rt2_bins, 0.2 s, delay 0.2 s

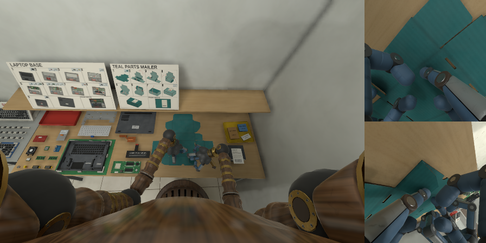R 377 -76 37, 0 64 -77, 0 77 64, 14, tips 0 1 179, 34 0 132, 0 34 132, -34 0 132. L 421 52 20, -13 -11 -99, -1 99 -11, 13, tips 0 -1 178, 34 0 132, 0 -34 132, -34 0 132. Base. Head 0 60. Camera 97 -1 1109, 50 0 -87, 0 -100 0

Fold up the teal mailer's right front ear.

0 128 128 127 128 128 128 237 128 128 128 128 128 128 128 128 128 128 128 128 128 128 128 128 128 128 209 128 128 128 128 128 128 128 128 128 128 128 128 128 128 128 128 128
